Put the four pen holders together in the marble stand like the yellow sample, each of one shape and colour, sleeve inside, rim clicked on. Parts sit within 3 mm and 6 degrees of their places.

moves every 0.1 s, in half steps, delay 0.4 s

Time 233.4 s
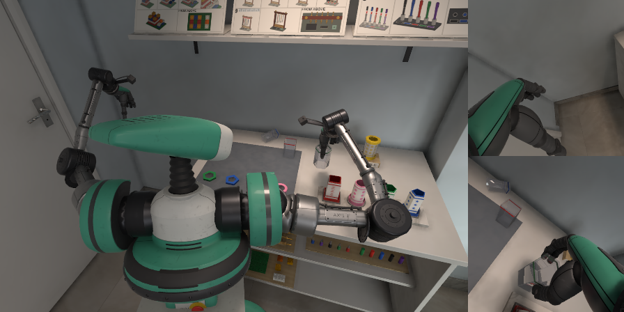C536 R581650459500600501533499594047t515514624i524577625m507577625r490543556l478542551e588636360 L377623511500600500501500400096t515512623i521394624m504394625r487393622l472396602e358629425

R562496456e491518472
R562500456e491518474
R562500456e492514476
R560500457e492512476
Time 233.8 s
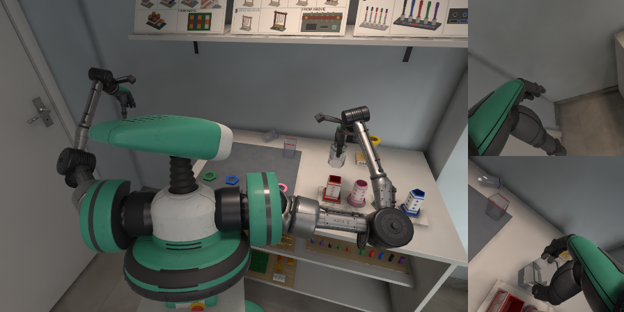C536 R592644450500600500533500595047t515514624i524577625m507577625r490543556l478542551e587638355 L377623511500600500501500400096t515512623i521394624m504394625r487393622l472396602e358629425

R560502457e493510480
R560500457e494510485
R562500456
R562500456
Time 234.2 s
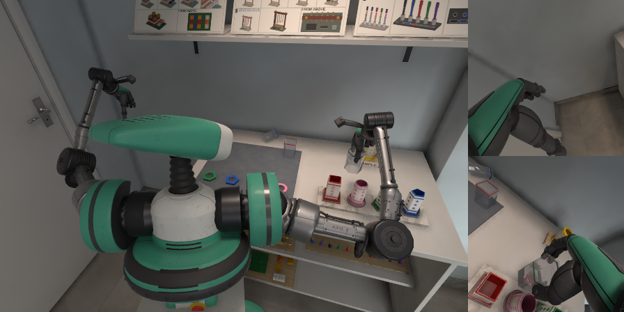C536 R605644441500600500532500595047t515514624i524577625m507577625r490543556l478542551e585641350 L377623511500600500501500400096t515512623i521394624m504394625r487393622l472396602e358629425

R560500457
R556500461
R546502465
R535504474
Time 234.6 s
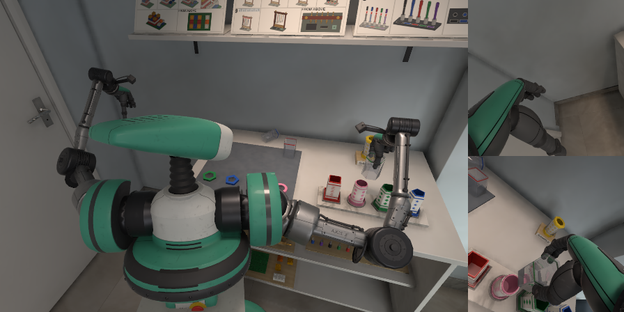C536 R618644431500600500532500595047t515514624i524577625m507577625r490543556l478542551e584643346 L377623512500600500501500400096t515512623i521394624m504394625r487393622l472396602e358629425

R524506482
R511504492
hold
hold
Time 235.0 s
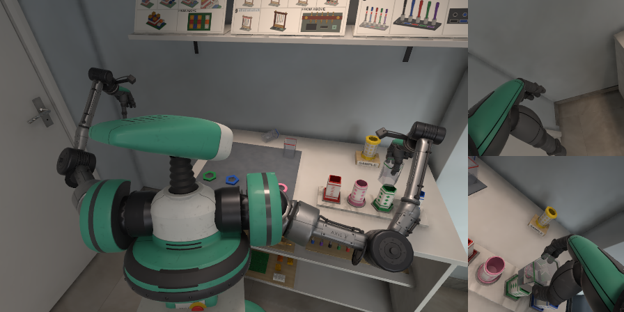C536 R629645423500600500532500595047t515514624i524577625m507577625r490543556l478542551e583643344 L377623511500600500501500400096t515512623i521394624m504394625r487393622l472396602e358629425

hold
hold
R498498501
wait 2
R499498498
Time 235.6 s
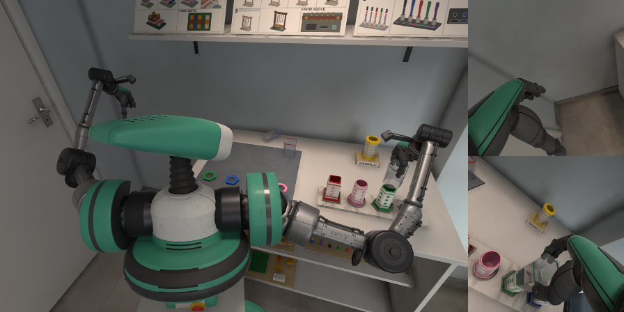C536 R631646422500600500532500595047t515514624i524577625m507577625r490543556l478542551e583643344 L377623511500600500501500400096t515512623i521394624m504394625r487393622l472396602e358629425

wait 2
R500508500
R500518500500500503500e495514496
R499522498
R502516499
R502514499
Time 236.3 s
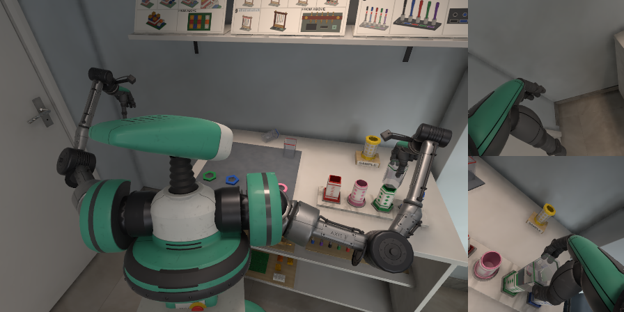C536 R630645422500600500532500595047t515514624i524577625m507577625r490543556l478542551e583643344 L377623511500600500501500400096t515512623i521394624m504394625r487393622l472396602e358629425

R500512500
R500512500
R500512500
R499512498
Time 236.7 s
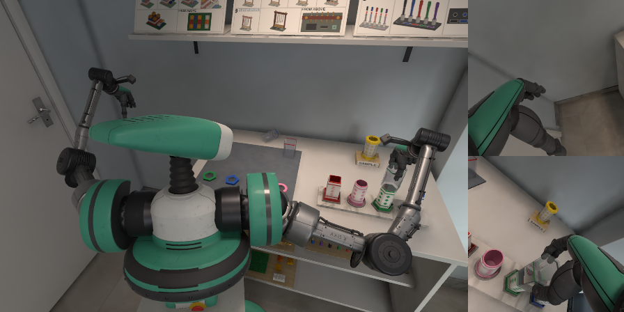C536 R630649422499600500532500595047t515514624i524577625m507577625r490543556l478542551e582645343 L377623511500600500501500400096t515512623i521394624m504394625r487393622l472396602e358629425

R499514498
R500510500
hold
R500500500
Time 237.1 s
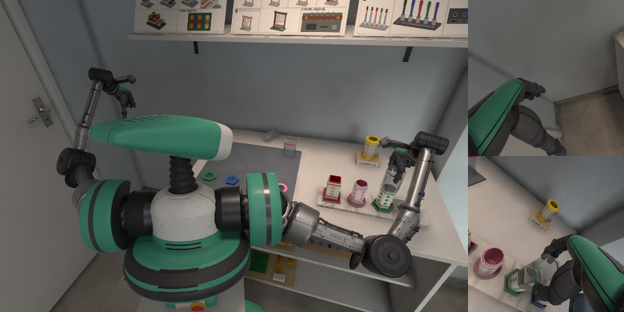C536 R630652422499600500532500595047t515514624i524577625m507577625r490543556l478542551e582646342 L377623511500600500501500400096t515512623i521394624m504394625r487393622l472396602e358629425

hold
hold
R499514498
R500534497
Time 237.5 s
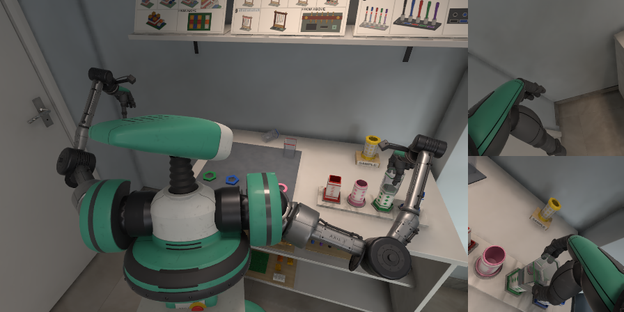C536 R630654422499600500532500595047t515514624i524577625m507577625r490543556l478542551e581646341 L377623511500600500501500400096t515512623i521394624m504394625r487393622l472396602e358629425

R502554499
R500564500e488524487
R500558500e488522487
R500540500
R500526500
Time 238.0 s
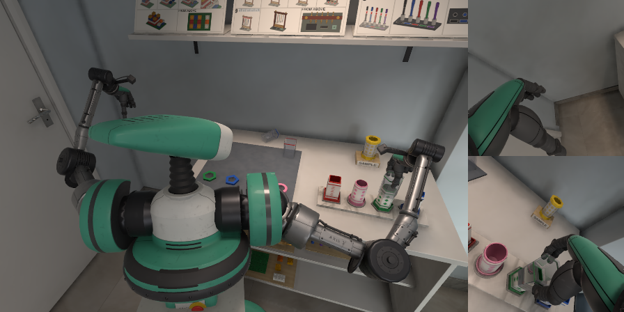C536 R630659422499600500532500595047t515514624i524577625m507577625r490543556l478542551e580647340 L377623511500600500501500400096t515512623i521394624m504394625r487393622l472396602e358629425

R499520498t501520497i500490499m499490498
R500512497t500509499i500495499m499495499
Rt500499500i499500500m501500500
R500500500t500499500i499501500m500501500
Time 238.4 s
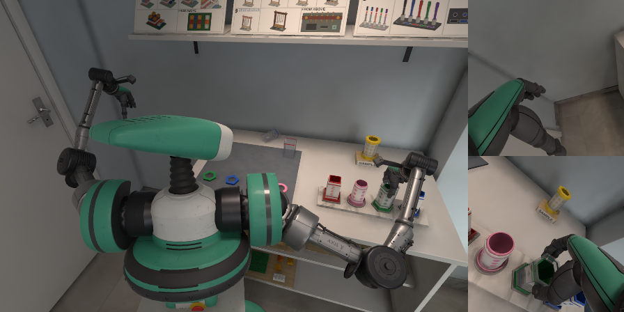C536 R630670422499600500532500595047t515514624i524577625m507577625r490543556l478542551e578651337 L377623512500600500501500400096t515512623i521394624m504394625r487393622l472396602e358629425

Rt500499500i500502500m500502500
Rt500499500i500502500m500502500
Rt500497500i500504500m500504500
Rt500495500i500506500m500506500r500498504l500498504
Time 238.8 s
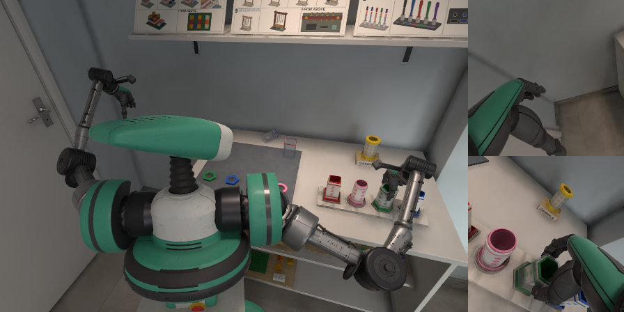C536 R630672422499600500532500595050t515512624i524578625m507578625r490543556l478542551e578651336 L377623511500600500501500400096t515512623i521394624m504394625r487393622l472396602e358629425

Rt500497500l500499503
Rr500498507l501498506
R500498500r500500504l501499503
R500484500r500500502l500500502
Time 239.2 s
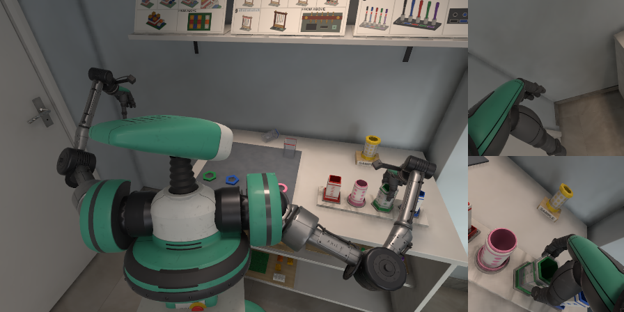C536 R630672422499600500532500595055t515510624i523581625m507581625r490543556l478542551e578651336 L377623511500600500501500400096t515512623i521394624m504394625r487393622l472396602e358629425

R500464500r500500502l500500502
R498448501r500500502l501499502
R494442502l501499503
R475450516r500500502e510492517
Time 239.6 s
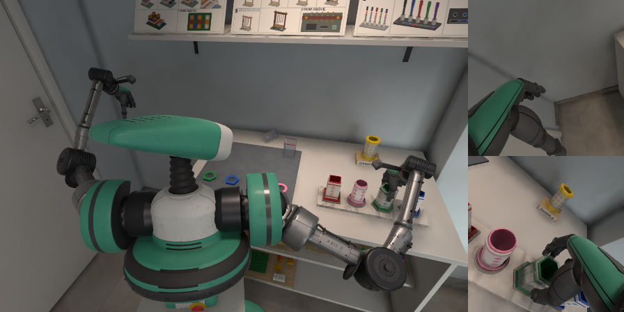C536 R630672422499600500532500595062t515508624i524585625m506585625r490541562l479539556e578651336 L377623511500600500501500400096t515512623i521394624m504394625r487393622l472396602e358629425

R450464537
R429478556r500499501
R417490563r500499501
R412498566e510492520
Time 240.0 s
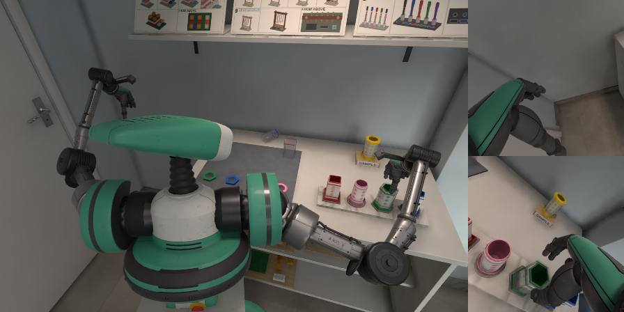C536 R630661422499600500532500595062t515508624i524585625m506585625r490541564l479539559e579648338 L377623511500600500501500400096t515512623i521394624m504394625r487393622l472396602e358629425

R410502567e512492526
R409502569e514486529
R409502569e516480535
R410502567e518478547
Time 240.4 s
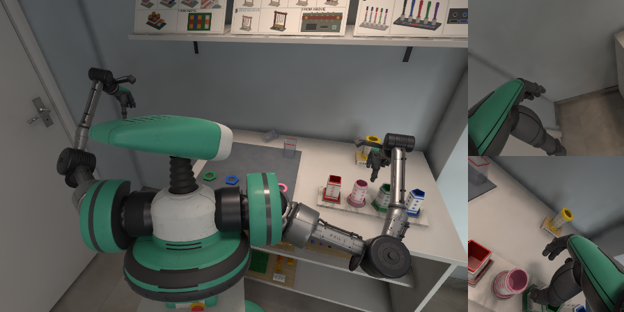C536 R615657434499600500532500595062t515508624i524585625m506585625r490540566l479539559e581647341 L377623511500600500501500400096t515512623i521394624m504394625r487393622l472396602e358629425

R411500567e517476550
R410502567e516476558
R411502567
R410502567
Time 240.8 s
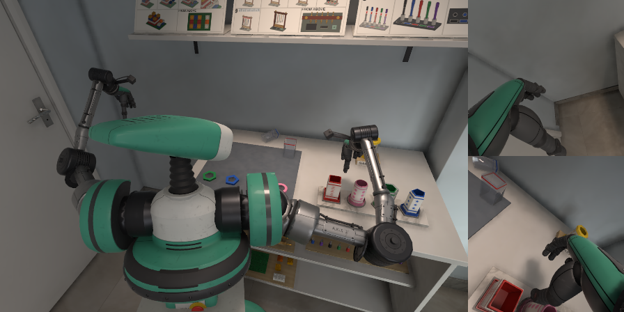C536 R596658449499600500533500595062t515508624i524585625m506585625r490540566l479539559e585644348 L377623511500600500501500400096t515512623i521394624m504394625r487393622l472396602e358629425

R410502567
R411500567
R411502567
R411502567
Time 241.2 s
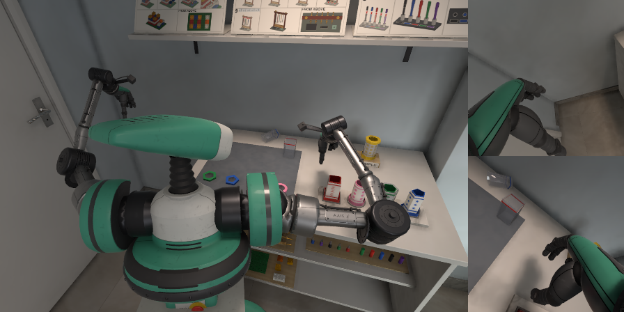C536 R578658464499600500533500595062t515508624i524585625m506585625r490540566l479539559e588638360 L377623511500600500501500400096t515512623i521394624m504394625r487393622l472396602e358629425

R411502567
R409500566
R409500566e466468591
R410502567e458466587
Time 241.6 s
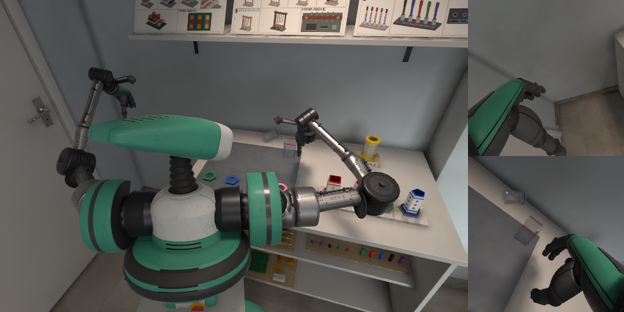C536 R559659478500600500533500594062t515508624i524585625m506585625r490540566l479539559e589630378 L377623511500600500501500400096t515512623i521394624m504394625r487393622l472396602e358629425

R410500567
R410500567
R410502567
R410502567
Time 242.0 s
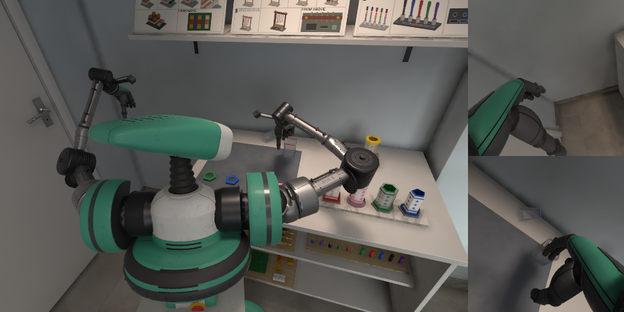C536 R541659493500600500533500594062t515508624i524585625m506585625r490540566l479539559e583624398 L377623512500600500501500400096t515512623i521394624m504394625r487393622l472396602e358629425

R411500567e421486572
R412500566502498499500e416490565
R412500566e410494560
R411502567e401496555
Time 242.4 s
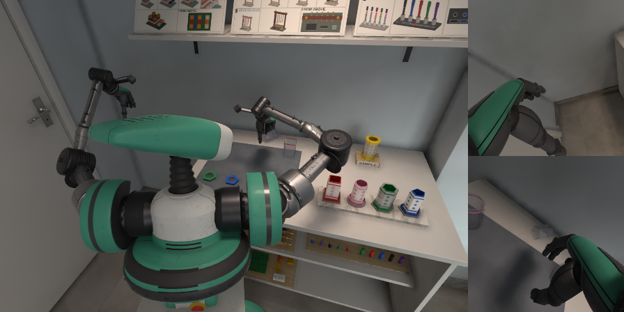C536 R522659508500600500533501594062t515508624i524585625m506585625r490540566l479539559e571619417 L377623512500600500501500400096t515512623i521394624m504394625r487393622l472396602e358629425

R410502567
R414502565
R418506561
R437512550
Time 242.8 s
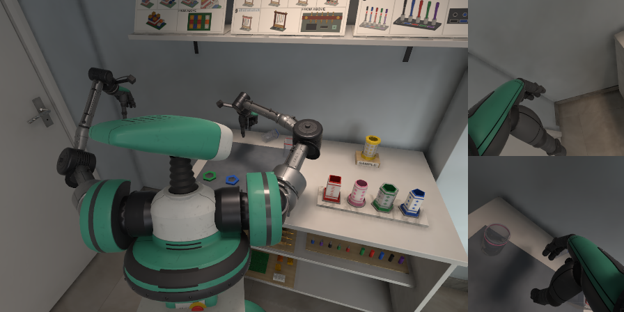C536 R504660523500600499532500595062t515508624i524585625m506585625r490540566l479539559e553617432 L377623512500600500501500400096t515512623i521394624m504394625r487393622l472396602e358629425

R460516533
R482512516
R495504506
hold
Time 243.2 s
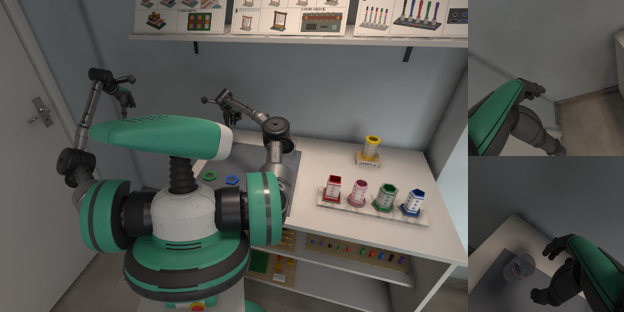C536 R486661536500600499532501595062t515508624i524585625m506585625r490540566l479539559e529618441 L377623512500600500501500400096t515512623i521394624m504394625r487393622l472396602e358629425

hold
R502514499
R502530499
R503542500
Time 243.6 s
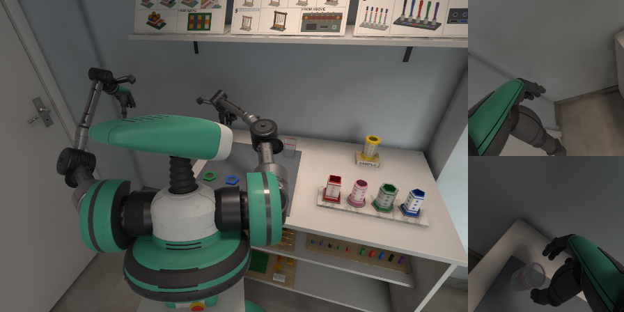C536 R482663539500600500532500595062t515508624i524585625m506585625r490540566l479539559e519621443 L377623511500600500501500400096t515512623i521394624m504394625r487393622l472396602e358629425

R501542502
R500538500
R499532498
R502518499
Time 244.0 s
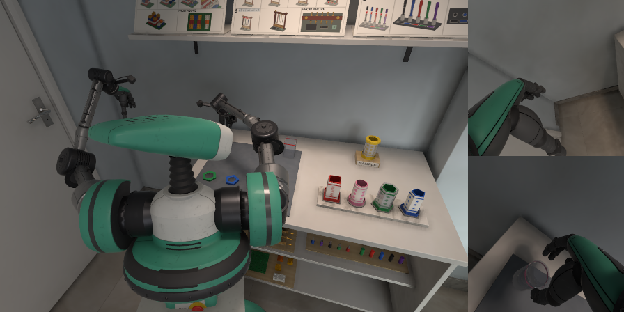C536 R482667539500600500532500595062t515508624i524585625m506585625r490540566l479539559e520622443 L377623511500600500501500400096t515512623i521394624m504394625r487393622l472396602e358629425

hold
R500498500
Rt500503500i500496500m500497500
Rt500505500i500494500m500495500
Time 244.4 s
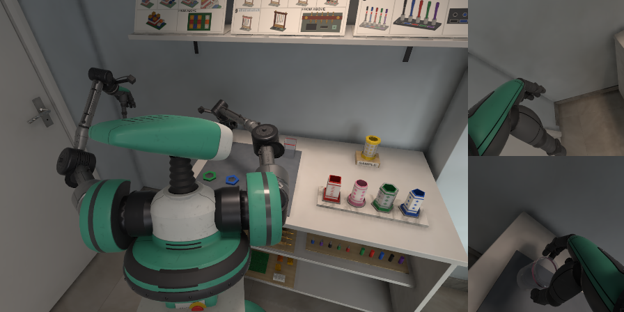C536 R482675540500600500532500595062t515508624i524585625m506585625r490540566l479539559e520626444 L377623512500600500501500400096t515512623i521394624m504394625r487393622l472396602e358629425

hold
Rt500505500i500495500m500495500
Rt500504500i500495500m500495500
Rt500504500i500495500m500495500
Rt500499500i500500501m500495500
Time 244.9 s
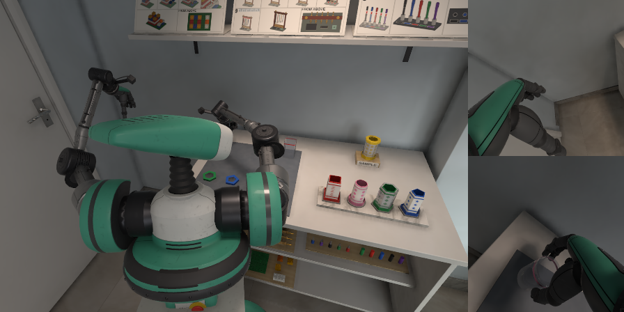C536 R483675540500600500532500595057t515510624i524582625m506583625r490540566l479539559e520626444 L377623512500600500501500400096t515512623i521394624m504394625r487393622l472396602e358629425

Rt500505500i500499500m500499500
Rt501514498i499495499m500496499r500500497l500501498
Rt501523496i499490498m500492498l501500497
Rt501522496m500490497r500500497
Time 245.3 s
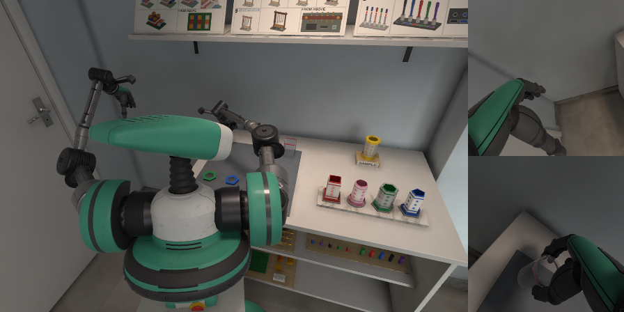C536 R483675540500600500532500595049t515513625i524577625m506577625r490540566l479539559e520626444 L377623512500600500501500400096t515512623i521394624m504394625r487393622l472396602e358629425

Rt501522496i499487498m499488497r500500497l501501497
Rr500500497l501501497
R502488499e502488499
R505478494i499488498r500500497l500500498
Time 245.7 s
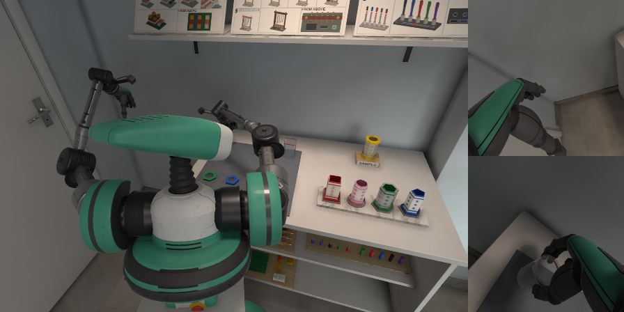C536 R483675540500600500532500595046t515515624i524577625m506577625r490540564l479539558e520626444 L377623512500600500501500400096t515512623i521394624m504394625r487393622l472396602e358629425

R520474483
R536480471t501523496r500501497l500500498
R550488460
R555494454
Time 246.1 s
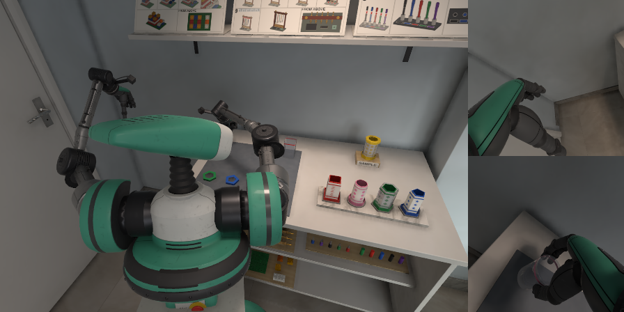C536 R483674540500600500532500595046t515515624i524576625m506576625r490540561l479540554e521626444 L377623512500600500501500400096t515512623i521394624m504394625r487393622l472396602e358629425

R558498451498500501500r500501499l500501499
R560498450e580486467
R558498451e574486465
R558496451r499501499l500501499e570492463
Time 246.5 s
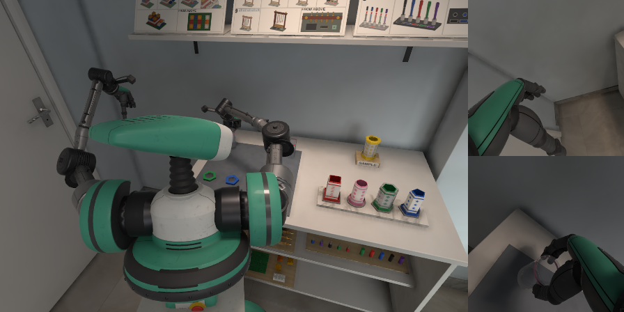C536 R489671534500600501532499595046t515515624i524576625m506576625r490541558l479540552e532622442 L377623512500600500501500400096t515512623i521394624m504394625r487393622l472396602e358629425

R558500451
R558498451
R558498451
R560496450
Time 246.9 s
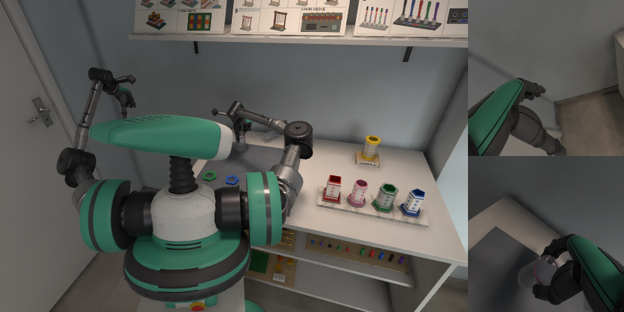C536 R501670524500600501532499595046t515515624i524576625m506576625r490541557l478541551e549620435 L377623512500600500501500400096t515512623i521394624m504394625r487393622l472396602e358629425

R558496451
R558498451
R560498453
R560498453
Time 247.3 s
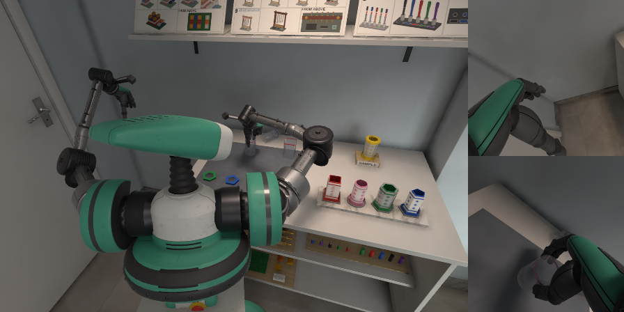C536 R513670513500600501532499595046t515515624i524576625m506576625r490542556l478542551e563621426 L377623512500600500501500400096t515512623i521394624m504394625r487393622l472396602e358629425

R558498451
R558498451
R558498451
R558498451
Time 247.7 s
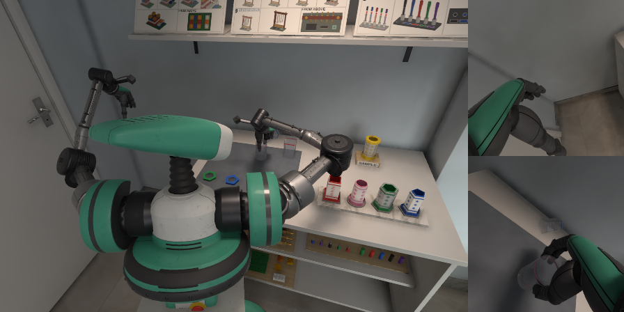C536 R525670503500600500532500595046t515515624i524576625m506576625r490542556l478542551e574623415 L377623512500600500501500400096t515512623i521394624m504394625r487393622l472396602e358629425

R558498451
R558498451
R558496451
R558494451
